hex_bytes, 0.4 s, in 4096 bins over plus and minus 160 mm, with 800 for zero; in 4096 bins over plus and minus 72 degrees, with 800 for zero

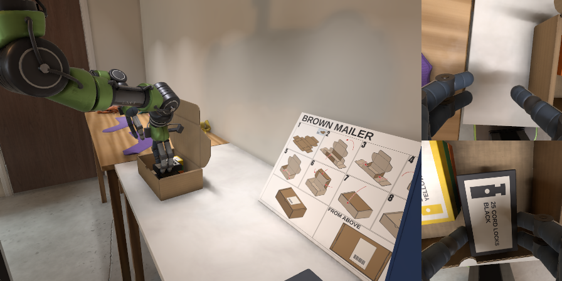R -165 359 802, 4 100 -8, 52 -9 -85, 47, tips 0 -32 145, 12 32 146, -12 32 146. L -290 321 1013, 26 97 3, 49 -10 -86, 40, tips 0 29 145, 12 -28 147, -12 -28 147. Base. Camera 1222, 0 32 95, 100 1 0

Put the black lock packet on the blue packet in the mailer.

8007F8844800800800BF1800800800800800800800800800800800800800800800AE2800800800800800800800800800800800800
